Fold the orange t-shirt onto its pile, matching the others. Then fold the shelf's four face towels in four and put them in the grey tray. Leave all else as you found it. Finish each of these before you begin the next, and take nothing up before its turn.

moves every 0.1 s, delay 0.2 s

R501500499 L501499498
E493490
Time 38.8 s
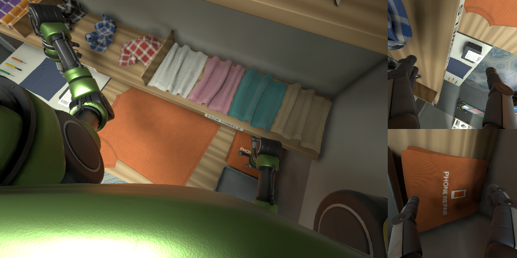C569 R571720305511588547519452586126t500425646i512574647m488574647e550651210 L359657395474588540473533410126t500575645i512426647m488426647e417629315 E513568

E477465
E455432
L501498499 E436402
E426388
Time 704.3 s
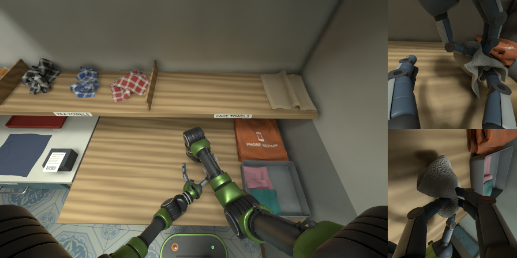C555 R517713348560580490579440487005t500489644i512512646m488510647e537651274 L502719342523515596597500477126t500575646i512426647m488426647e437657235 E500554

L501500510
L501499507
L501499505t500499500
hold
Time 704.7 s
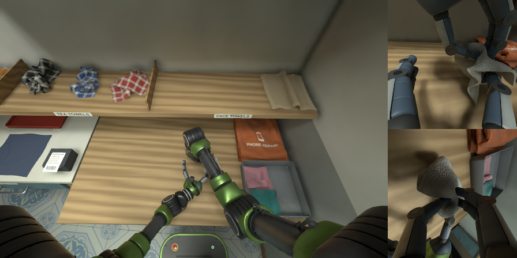C555 R517713348560580490579440487005t500489644i512512646m488510647e537651274 L503720345523515596597500477126t500576646i512426647m488426647e438658237 E500554

Lt500499500
hold
Lt500499500
hold
Lt500498500
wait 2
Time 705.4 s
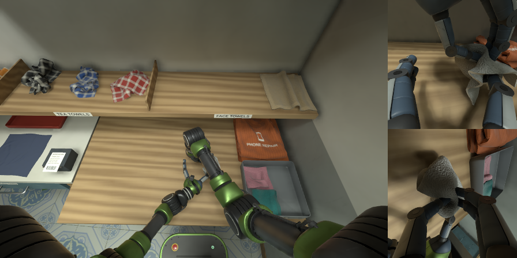C555 R517713348560580490579440487005t500489644i512512646m488510647e537651274 L503720346523515596597500477126t500576645i512426647m488426647e439658238 E500554

R500498499
R500496499
R499492499
R499490499
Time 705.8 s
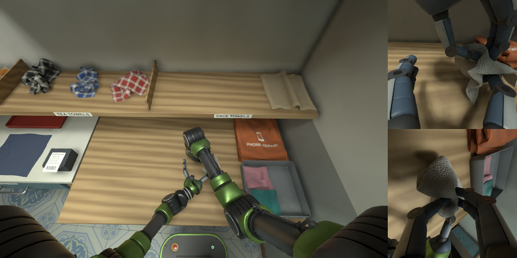C555 R517712348560580490579440487005t500489644i512512646m488510647e537651274 L503720346523515596597500477126t500575645i512426647m488426647e439658238 E500554

R498486500 Lt500500501
R498484500
R497482501
R497482500
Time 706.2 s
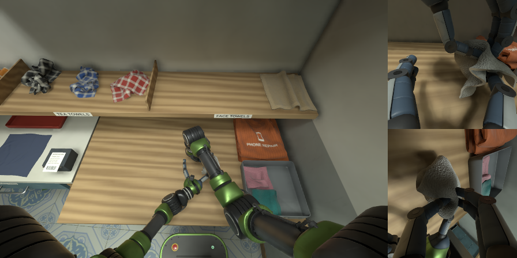C555 R516709348560580490579440487005t500489644i512512646m488510647e536651274 L503719346523515596597500477126t500575645i512426647m488426647e439658238 E500554

R497481500
R497481500
R497483500 Lt500501500
R497485500
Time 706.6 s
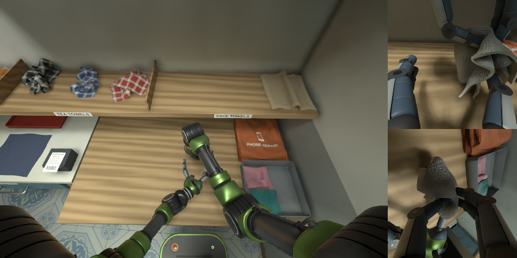C555 R515704348560580490579440487005t500489644i512512646m488510647e536651275 L503719346523515596597500477126t500575646i512426647m488426647e439658238 E500554

R498488500
R499491500
hold
R500497499
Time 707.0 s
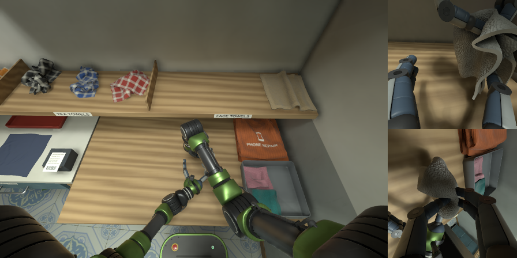C555 R515700349560580490579440487005t500489644i512512646m488510647e535651275 L503719346523515596597500477126t500576646i512426647m488426647e439658238 E500554

hold
hold
R500499499
hold
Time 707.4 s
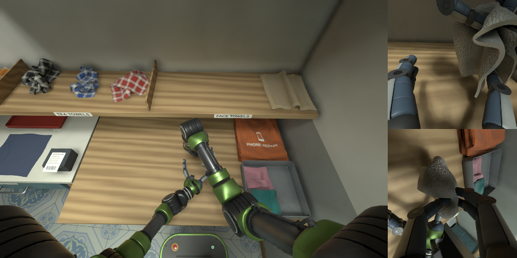C555 R514698349560580490579440487005t500489644i512512646m488510647e535650275 L503719346523515596597500477126t500576646i512426647m488426647e439658238 E500554

hold
R500497499 L501502499
R499493499 L501504499
R498488499 L502506498
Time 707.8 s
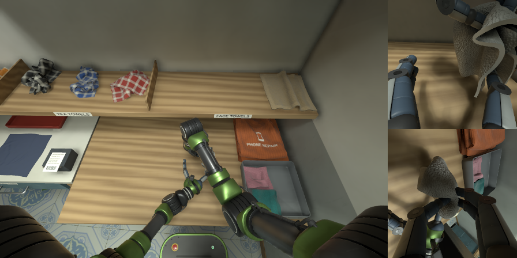C555 R514698349560580490579440487005t500489644i512512646m488510647e535650275 L503719346523515596597500477126t500576646i512426647m488426647e439658238 E500554

R498485499 L503507498
R498484500 L504508496
R498486500 L505507494
R499489499 L506505492500501500500
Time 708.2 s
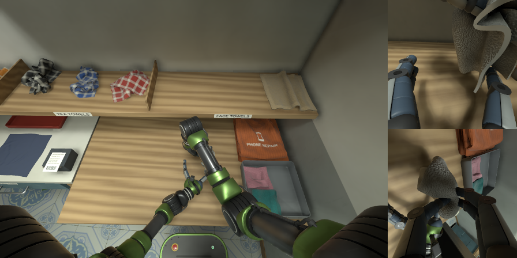C555 R514695349560580490579440487005t500489644i512512646m488510647e535650276 L503722346523515596597500477126t500576646i512426647m488426647e440658239 E500554

R499492499 L507502490
L507500488
R500496498 L507498486
L508497483500501500500
